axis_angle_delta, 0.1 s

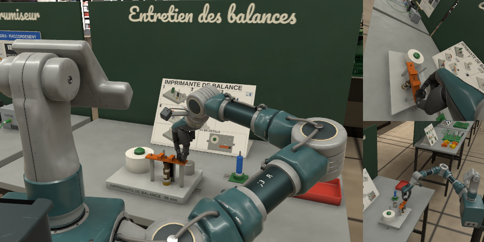R 582 -117 146, 1 1 -100, 85 53 2, 13, tips 16 27 124, 15 66 125, 6 45 63, -10 42 56, -22 41 51. Base. Camera -319 -221 572, 94 11 -33, 11 -99 0

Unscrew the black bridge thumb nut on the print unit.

position: 0.1 -0.1 0.0; rotation: 0.15 0.44 -0.88 0.2; gripper: 0.0; thumb: -0.2 1.1 -0.3; index: 0.2 -1.2 -0.3; middle: 0.0 0.0 0.0; ring: 0.0 0.0 0.0; little: 0.1 0.0 0.0
base: 0.0 0.0 0.0
